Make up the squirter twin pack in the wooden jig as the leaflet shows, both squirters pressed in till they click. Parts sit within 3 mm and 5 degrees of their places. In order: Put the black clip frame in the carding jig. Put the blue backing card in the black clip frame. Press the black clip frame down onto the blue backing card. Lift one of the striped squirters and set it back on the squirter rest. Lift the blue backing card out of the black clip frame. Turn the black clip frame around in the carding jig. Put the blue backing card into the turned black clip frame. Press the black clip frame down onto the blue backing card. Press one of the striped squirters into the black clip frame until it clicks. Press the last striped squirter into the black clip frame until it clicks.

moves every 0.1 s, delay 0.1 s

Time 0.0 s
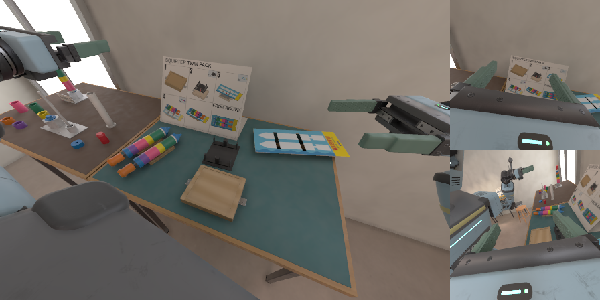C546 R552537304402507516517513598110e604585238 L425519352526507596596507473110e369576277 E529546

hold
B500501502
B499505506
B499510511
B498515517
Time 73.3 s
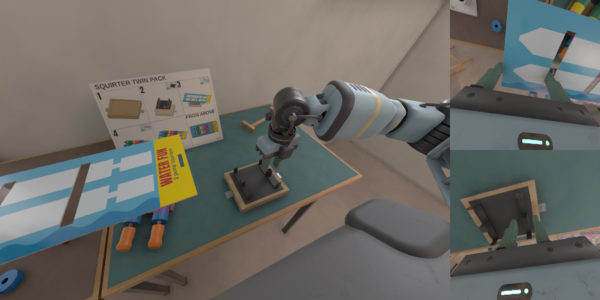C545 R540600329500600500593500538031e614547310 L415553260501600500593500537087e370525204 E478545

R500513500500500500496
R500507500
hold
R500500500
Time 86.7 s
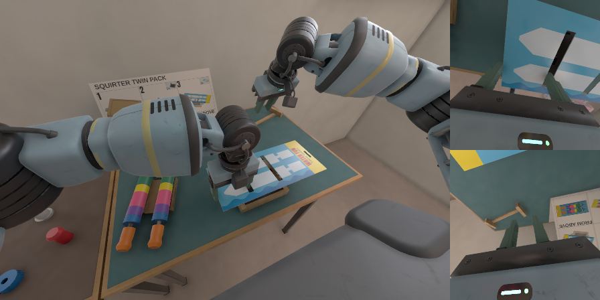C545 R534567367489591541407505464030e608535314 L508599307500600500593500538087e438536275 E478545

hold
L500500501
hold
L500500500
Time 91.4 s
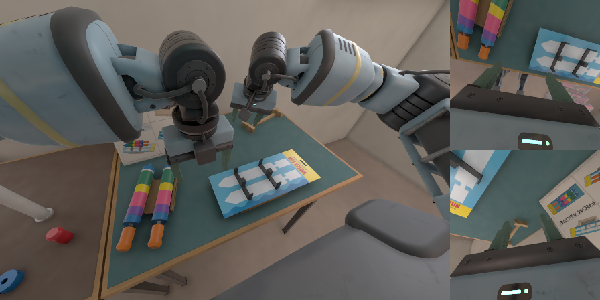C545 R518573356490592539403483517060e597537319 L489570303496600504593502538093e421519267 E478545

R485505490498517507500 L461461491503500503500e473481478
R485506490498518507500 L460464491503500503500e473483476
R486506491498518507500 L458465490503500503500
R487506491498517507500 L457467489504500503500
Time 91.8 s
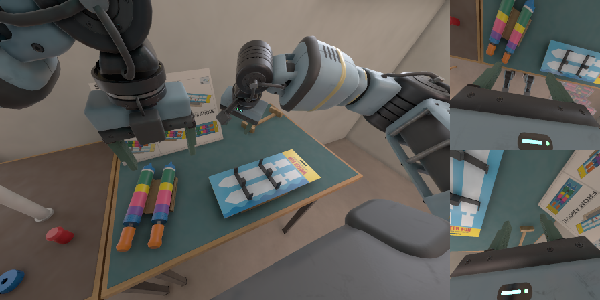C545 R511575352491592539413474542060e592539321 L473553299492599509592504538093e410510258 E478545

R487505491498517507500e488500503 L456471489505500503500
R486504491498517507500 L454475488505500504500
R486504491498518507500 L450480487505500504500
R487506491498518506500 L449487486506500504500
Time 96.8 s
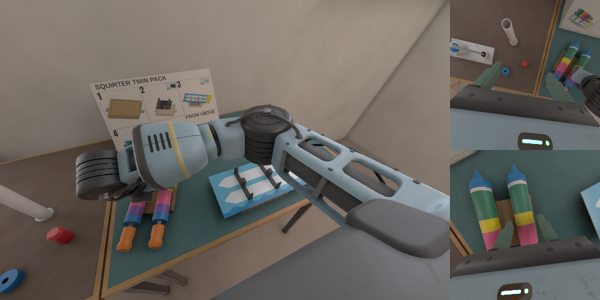C545 R454607314510590542598484510050e523551312 L397552278478591535592508539093e369529198 E478545

R500509500
hold
hold
R500500500500500500460
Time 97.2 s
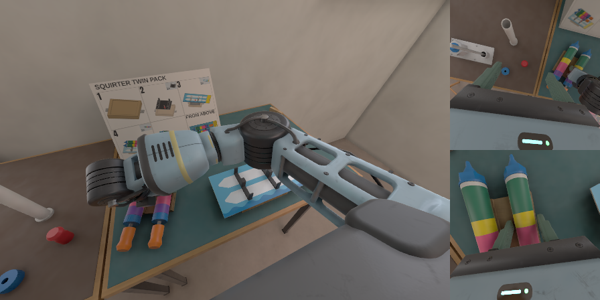C545 R455611314510590542598485510050e523554311 L397552278478591535592508539093e369529198 E478545

R500500500500500500460
R500500500500500500460
R500500500500500500490
R500500500500500500490
R500500500500500500490
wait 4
R500492500
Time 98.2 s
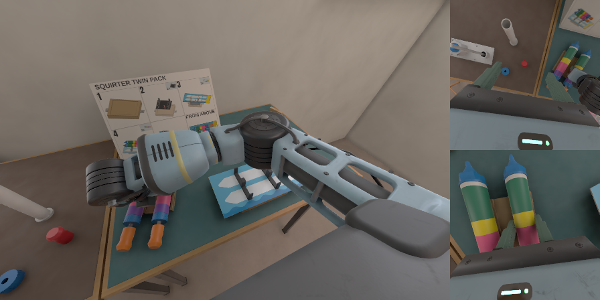C545 R455611314510590542598485510039e523554311 L397552278478591535592508539093e369529198 E478545

R502483501500498500500
R511477504499492500500
R521476506498486500500
R526480508498483501500
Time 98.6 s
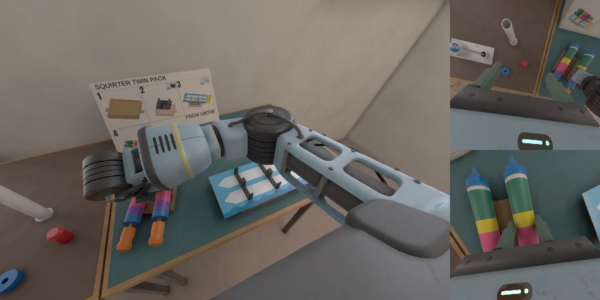C545 R457605315508591542598485515039e526550314 L397552278478591535592508539093e369529198 E478545

R526485508498481501500
R525488507498481501500
R524490506498481501500
R523492506498481501500
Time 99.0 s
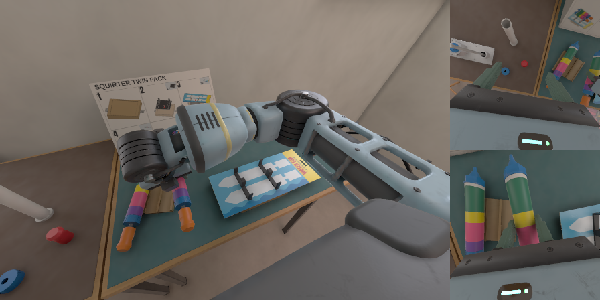C545 R467598318495592540590487541039e543546321 L397552278478591535592508539093e369529198 E478545

R523493506498481501500
R522494506498481501500
R522494506498481500500
R522495505498482500500
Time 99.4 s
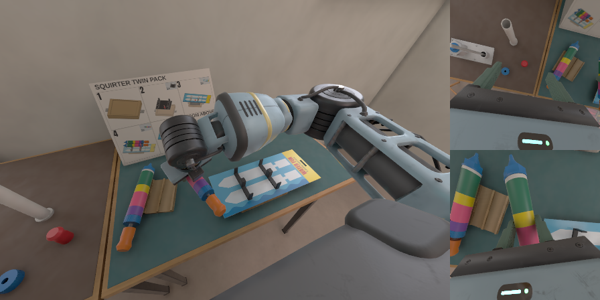C545 R477595321482592534575490566039e560545324 L397552278478591535592508539093e369529198 E478545

R522495505498482501500
R523496505498481501500e540497497
R523496505498481501500
R523496504498481501500
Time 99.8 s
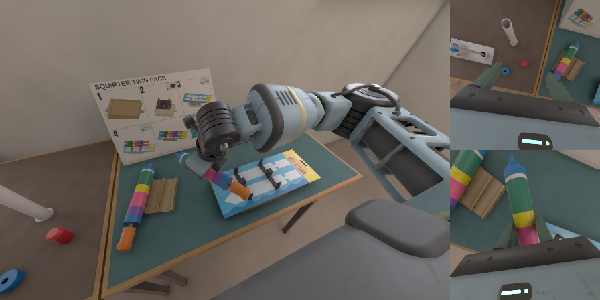C545 R487593323473593526554492584039e577544324 L397552278478591535592508539093e369529198 E478545

R523497504498481501500
R523498504498481501500
R524498504498481501500
R525498504498481501500
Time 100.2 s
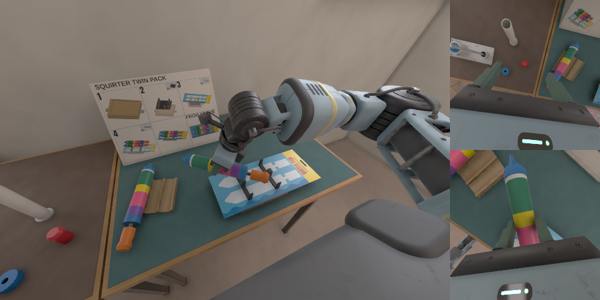C545 R497592325466593515528495596039e593545321 L397552278478591535592508539093e369529198 E478545

R525498504499480501500
R525498505499480501500
R527499505498481501500
R528500505498481501500
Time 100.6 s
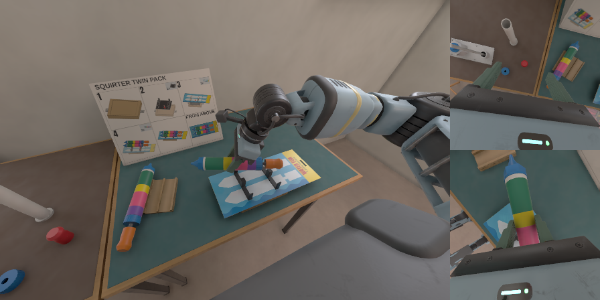C545 R508591327462592503500497600039e605546316 L397552278478591535592508539093e369529198 E478545

R529501505498481501500
R528503504498482501500e517499489
R525505504499484501500
R518508503500489500500
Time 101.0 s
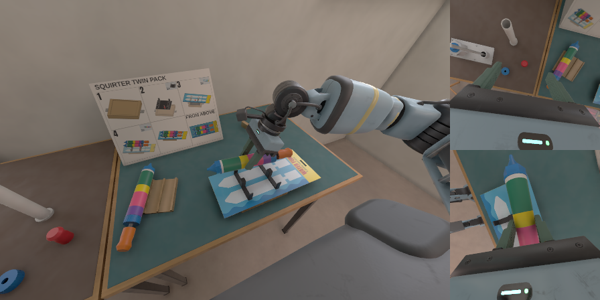C545 R518591328461592491476500597039e614546310 L397552278478591535592508539093e369529198 E478545

R509509502500494500500
R503507500
R501503500
hold
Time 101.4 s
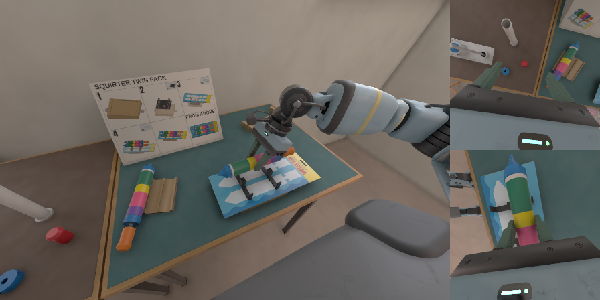C545 R525595329462591485462500593039e617547308 L397552278478591535592508539093e369529198 E478545

hold
hold
R502506501501500500500
R503512502502500500500
R503517502
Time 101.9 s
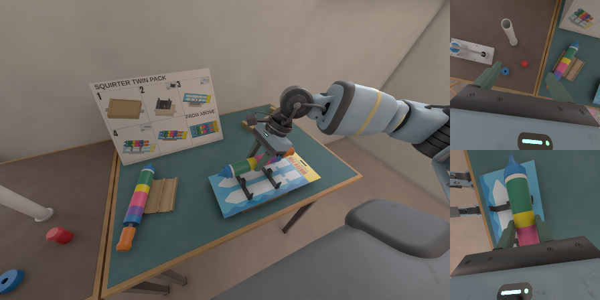C545 R525596330462591485462499593039e617548308 L397552278478591535592508539093e369529198 E478545

R501519501
R500518500
R500515499
R500512499
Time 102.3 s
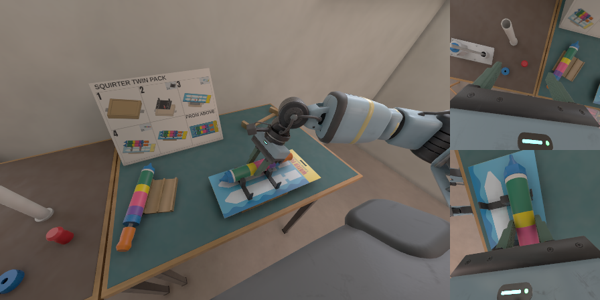C545 R526603330462592486462498593039e617550308 L397552278478591535592508539093e369529198 E478545

R501516500
R501520500
R501524499
R501525499
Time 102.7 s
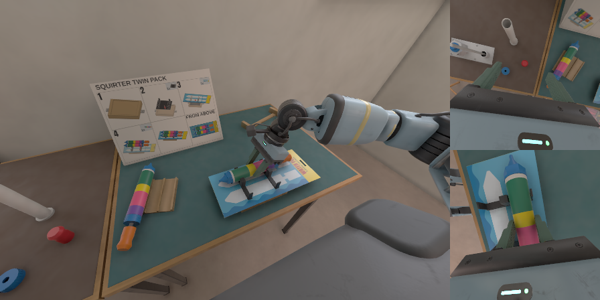C545 R526604331461591486462498593040e617551308 L397552278478591535592508539093e369529199 E478545

L500501503500500500500
hold
hold
hold
R501513500500500498500
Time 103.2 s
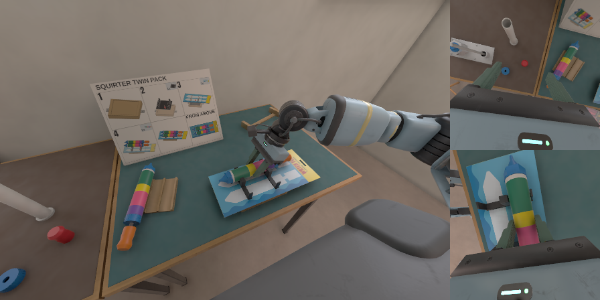C545 R525604331460591487462496593039e618551308 L397552278478591535592508539093e369529199 E478545

R500504500500500500500
R500501500
hold
hold
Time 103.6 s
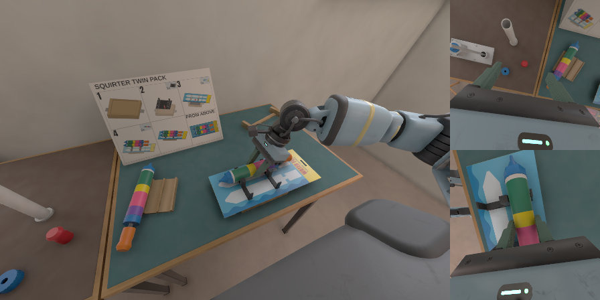C545 R526604330460591487462496593039e618551307 L397552278478591535592508539093e369529198 E478545

hold
R500499500
R500497500
hold
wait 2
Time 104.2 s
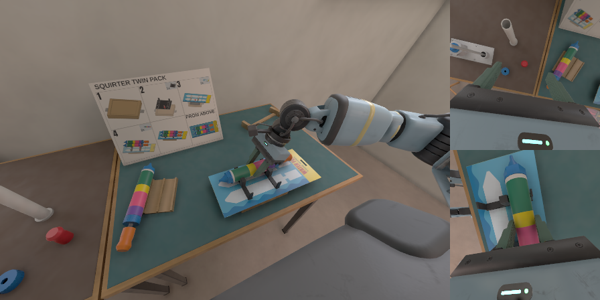C545 R526604330460591487462496593039e618551307 L397552278477591535592508539093e369529198 E478545

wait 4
R500501500
R500502500500500500510
R500502499500500500507e499496501
Re499496501
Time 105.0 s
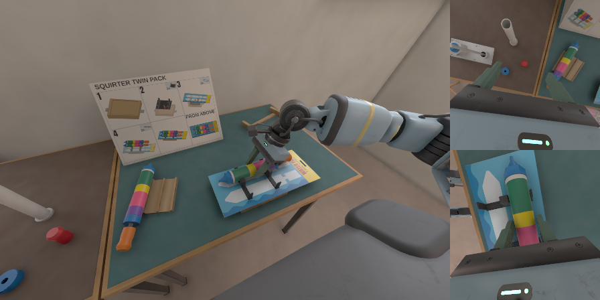C545 R525604330460591487462496593050e618551307 L397552278477591535592508539093e369529198 E478545

hold
hold
hold
R500493500
R499484500
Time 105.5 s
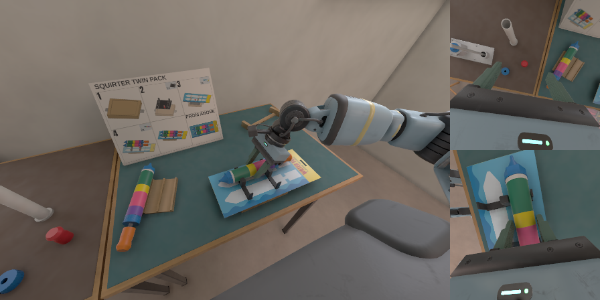C545 R525604330460591487462496593046e618550307 L397552278477591535592508539093e369529198 E478545

R492476499500503500500
R483473497500507500514
R471479495499512500500
R463486494499516500500
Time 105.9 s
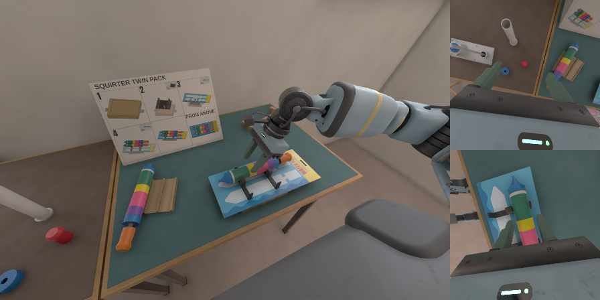C545 R521594329459591490469496595055e617547309 L397552278477591535592508539093e369529198 E478545

R461493493499518500500
R463496493500519500500
R466498494500520500500e470494515
R468499495500520500500 Le500498498
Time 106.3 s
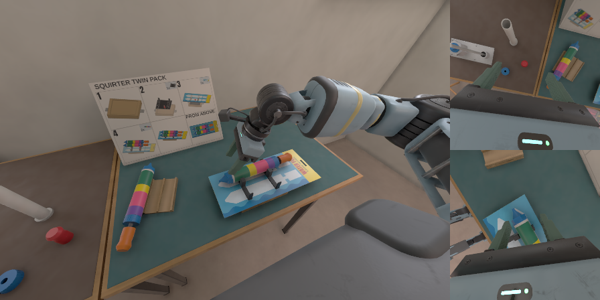C545 R504591326458591500495498600060e605546315 L397552278477591535592508539093e369529198 E478545

R470500495499519500500
R471501495499519500500
R473502496500519500500
R474501496500519500500
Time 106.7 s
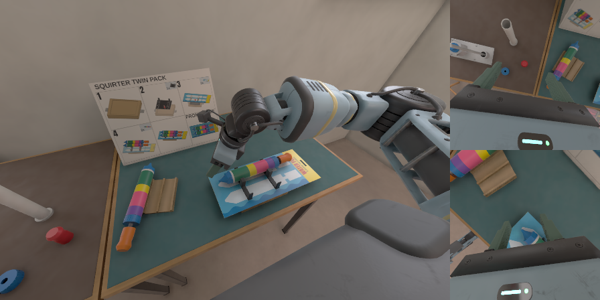C545 R491591324460591511524499597060e592544321 L397552278477591535592508539093e369528198 E478545

R474501496500519500500
R474502496500519500500
R474502496500519500500
R475502495500519500500
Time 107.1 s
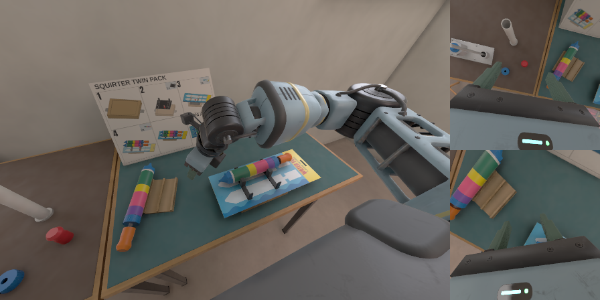C545 R480592322464591521550499587060e578544324 L397552278477591535592508539093e369528198 E478545

R475502495500520500500
R475503495499519500500e462497499
R474503495499519500500
R473502495500519500500
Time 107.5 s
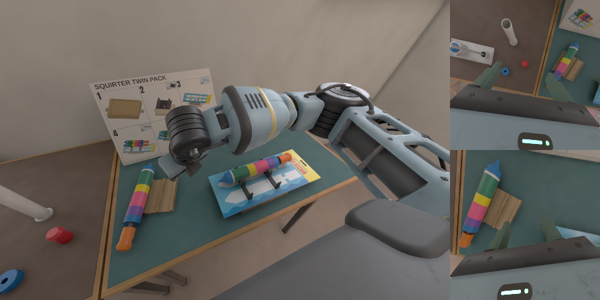C545 R471593320471591529570500572060e561544325 L397552278477591535592508539093e369528198 E478545

R472502494500519500500
R472502494500519500500
R470502493500519500500
R468503493500519500500
